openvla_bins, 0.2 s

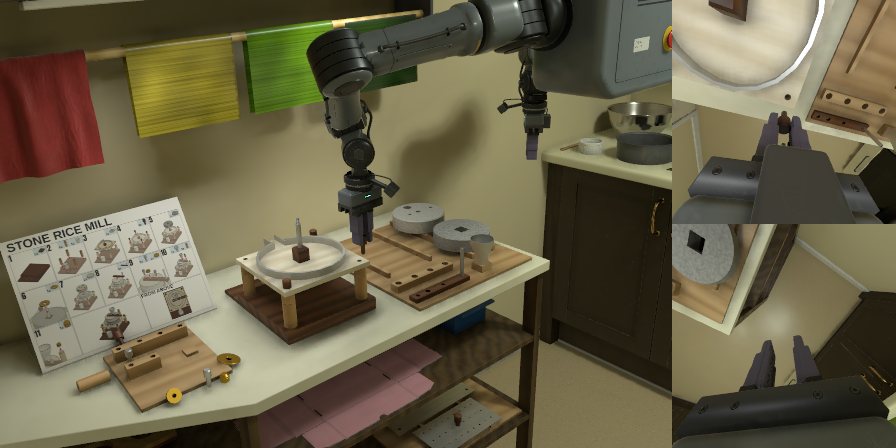R 570 -205 1840, 6 93 37, 23 -37 90, 28. L 61 31 1459, 6 93 37, 75 -29 59, 18. Base. Camera 776, -6 -93 -37

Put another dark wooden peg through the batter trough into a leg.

128 128 128 128 128 128 75 122 130 139 128 131 129 4 128 128 128
